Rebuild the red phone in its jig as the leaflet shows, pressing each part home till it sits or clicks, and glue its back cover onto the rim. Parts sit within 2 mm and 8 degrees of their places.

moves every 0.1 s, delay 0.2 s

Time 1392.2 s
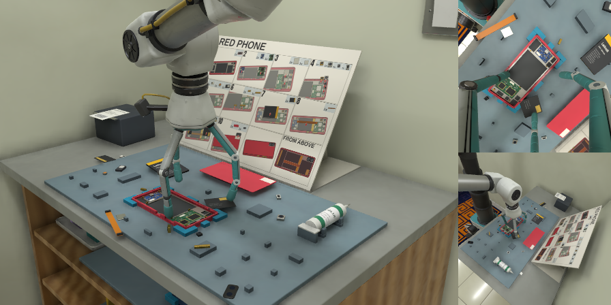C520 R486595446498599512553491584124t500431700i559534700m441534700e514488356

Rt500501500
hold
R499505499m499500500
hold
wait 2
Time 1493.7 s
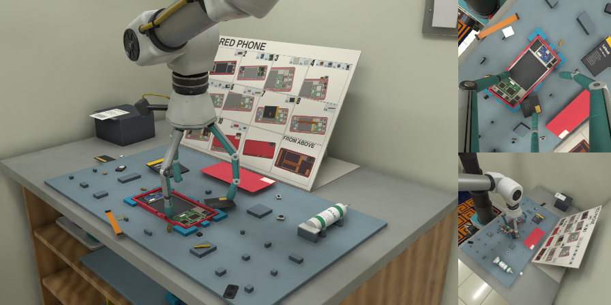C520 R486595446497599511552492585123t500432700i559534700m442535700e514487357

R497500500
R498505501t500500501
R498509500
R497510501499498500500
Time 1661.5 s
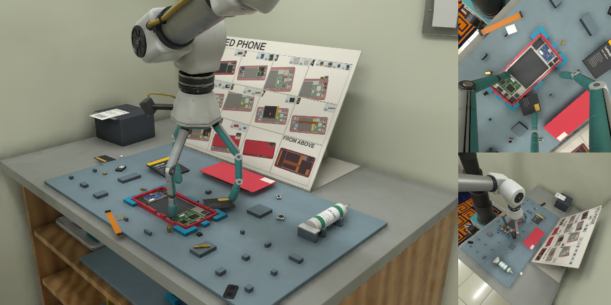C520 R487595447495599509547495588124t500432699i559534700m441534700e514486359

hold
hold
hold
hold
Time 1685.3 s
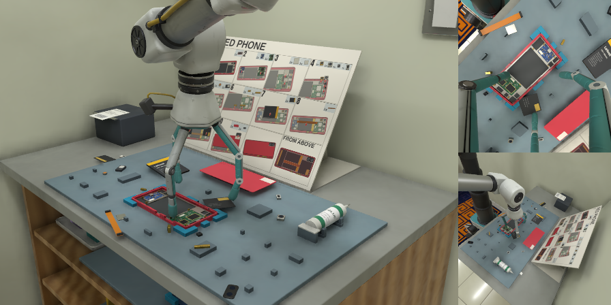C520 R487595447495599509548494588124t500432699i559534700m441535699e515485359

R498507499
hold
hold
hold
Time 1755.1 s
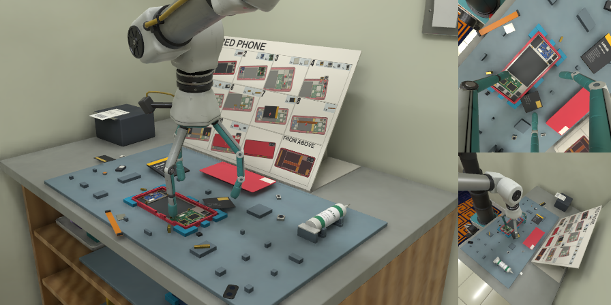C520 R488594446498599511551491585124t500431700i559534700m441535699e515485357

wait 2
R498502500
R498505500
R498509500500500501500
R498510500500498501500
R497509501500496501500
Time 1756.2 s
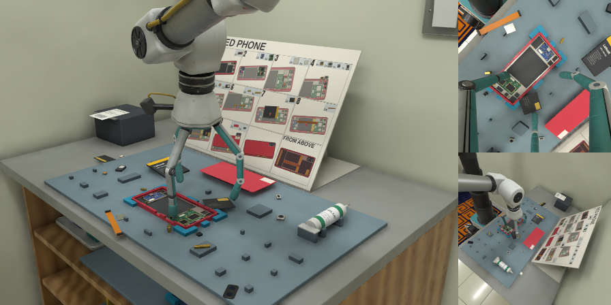C520 R487595447495599510548494587124t500431699i559534700m441535699e515485359

hold
hold
hold
hold
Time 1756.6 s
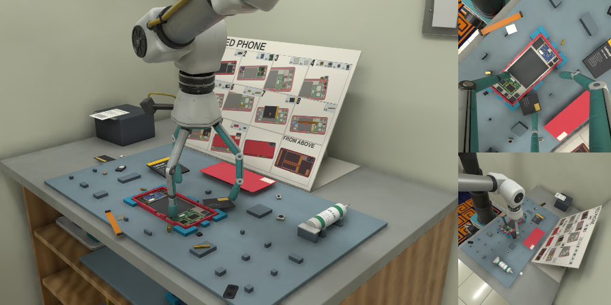C520 R487595447495599509547495588124t500432699i559534700m441535699e515485359

hold
Rt500500502
hold
hold
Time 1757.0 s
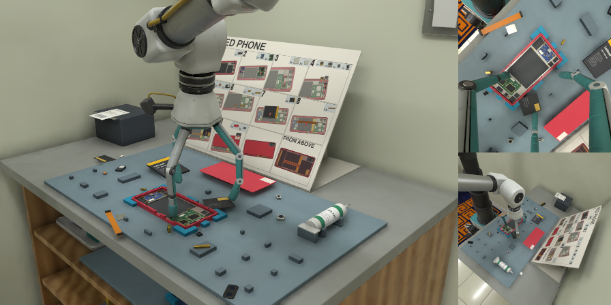C520 R487595447495599509547495588124t500432699i559534700m441535699e515485359

hold
hold
hold
hold
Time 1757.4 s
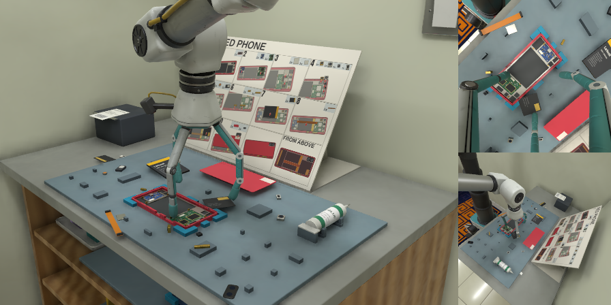C520 R487595447494599509547495588124t500432700i559534700m441535699e515485359

Rt500501500
R498507498503501498500
R499502497503503497500
R500497497503505497500
R500496497503505497500t500499500
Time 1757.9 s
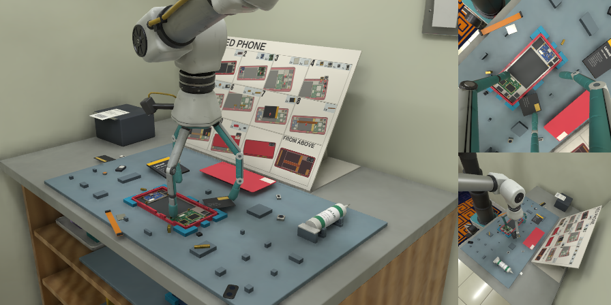C520 R487595447494599509547495588124t500432700i559534700m441535699e515485359

R500497498t500499500
hold
R499501500
R498505500
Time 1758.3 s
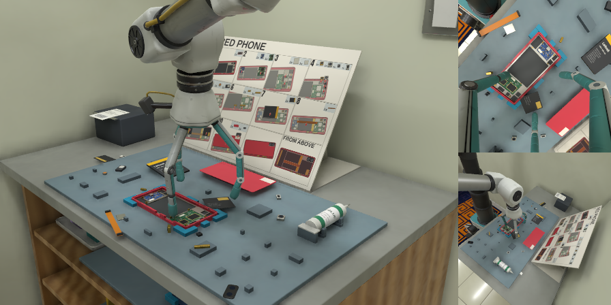C520 R487594446497599511551492585124t500432700i559534700m441535699e515485357

R498509500500499501500
R497509501500497501500
R497510501500495500500
R497509501
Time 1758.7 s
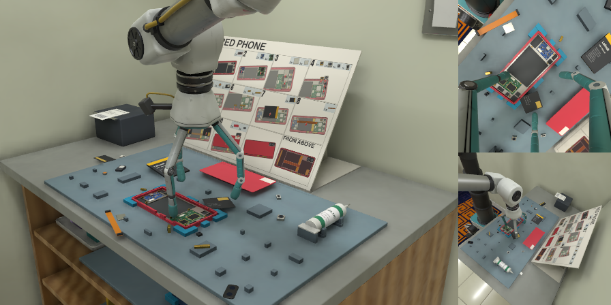C520 R487595446497599511551492585124t500432700i559534700m441535699e515486357

hold
hold
hold
hold
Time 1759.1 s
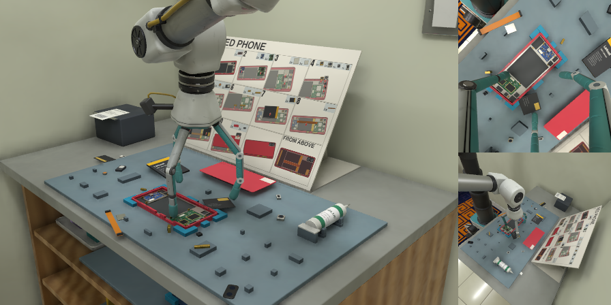C520 R487595447495599509548494588124t500431699i559534700m441535699e515485359

Rt500501501
hold
hold
hold
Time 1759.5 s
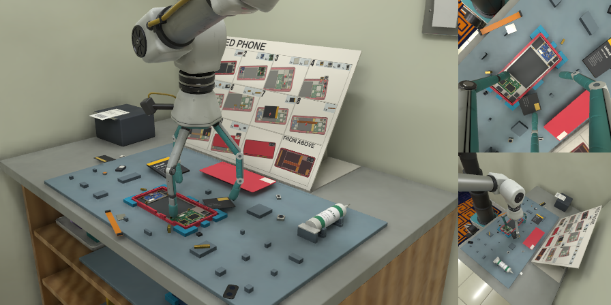C520 R487595447495599509548495588124t500431699i559534700m441535699e515485359

hold
hold
hold
hold
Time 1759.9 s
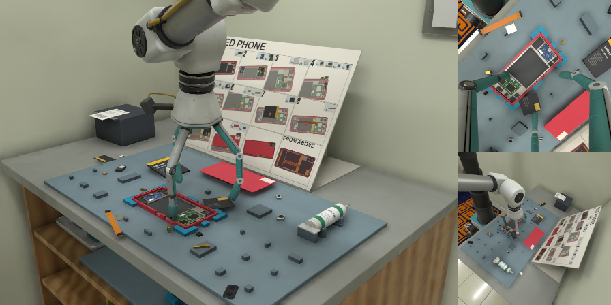C520 R487595447495599509548495588124t500432699i559534700m441535699e515485359

hold
hold
hold
hold
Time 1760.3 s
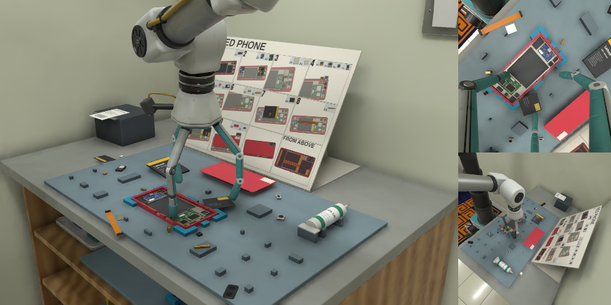C520 R487595447495599509548495588124t500432699i559534700m441535699e515485359

R498506498
R499502498503503498500
R500497497503505497500
R500496497
R499497498503503498500
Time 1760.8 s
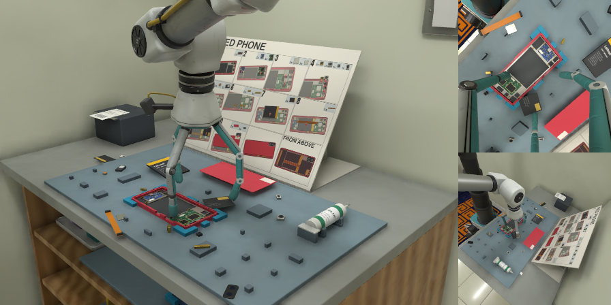C520 R487595446495599509549494587123t500432700i559534700m441535699e515485359

hold
R499501500
R499505500500500500500
R499508500
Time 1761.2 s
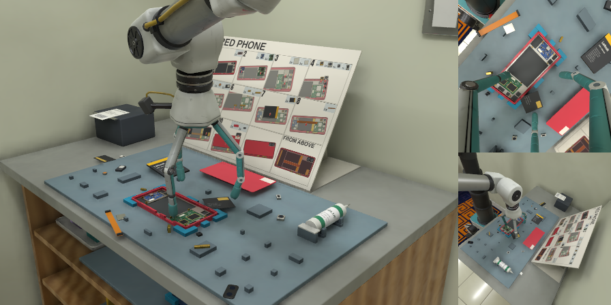C520 R487594446497599512552491585123t500432700i559534700m441535699e515486357

R498509500
R498508500500500500500t500499500
Rt500499500
hold
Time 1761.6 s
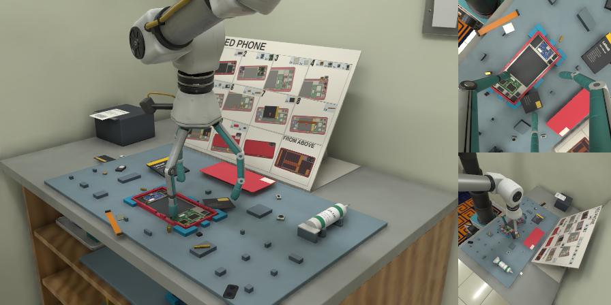C520 R488595446497599511552493585124t500432700i559534700m441535699e515486357

hold
hold
R497507499502498499500e500499502
R496508500502496499500e500499503
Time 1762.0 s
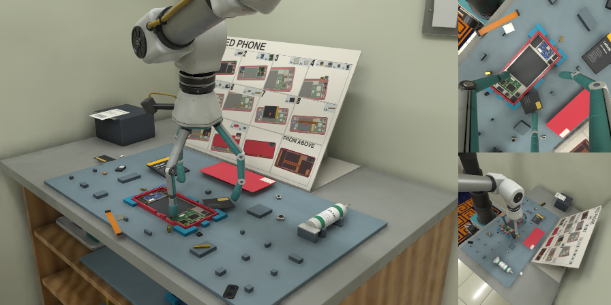C520 R488595446496599510551494586124t500432699i559534700m441535699e515486358

R496508500502496499500e499502502
Re499503500
R497507499502499498500
hold
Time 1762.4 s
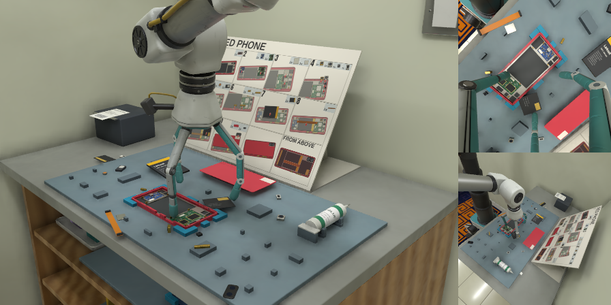C520 R487595447495599509548494587124t500432699i559534700m441535699e515485359

hold
R498507498
Rt500499501
hold
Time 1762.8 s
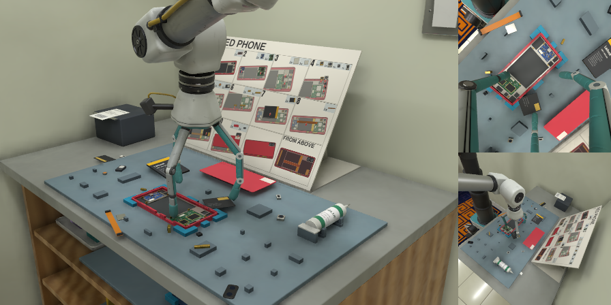C520 R487595447495599509547495588124t500432699i559534700m441535699e515485360

hold
hold
hold
Rt500498501
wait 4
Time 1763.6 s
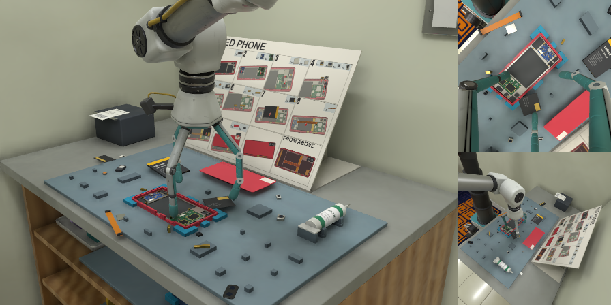C520 R487595447495599509548495588123t500432700i559534700m441535699e515485360

hold
R498507498t500498500
R499502497503503498500
R500498497503505497500
R500497497
R499497498503503498500t500498500
R499498499502501499500
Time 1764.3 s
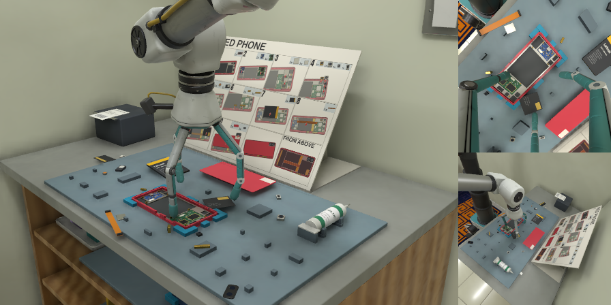C520 R487595446496599510550493586124t500431700i559534700m441535699e515485359

R498500499t500501500
R498505500
R498509500500499501500
R497510501499497501500
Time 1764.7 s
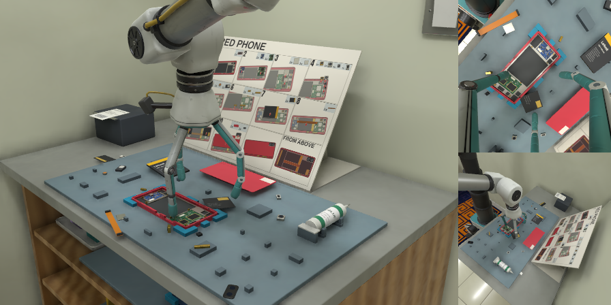C520 R488594446498599512552491585124t500430700i559534700m441535699e515485357

R497510501500496500500t500501500
R496509501500496499500
hold
Rt500502501
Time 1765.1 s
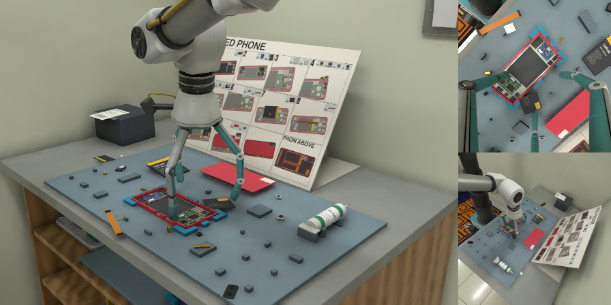C520 R487595447495599510549494587124t500430699i559534700m441535699e515485359

hold
hold
hold
hold
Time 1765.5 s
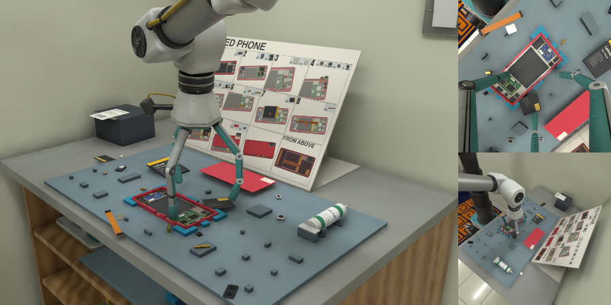C520 R487595446495600509547495588124t500431699i559534700m441535699e515485360

Rt500501502
hold
hold
hold
hold
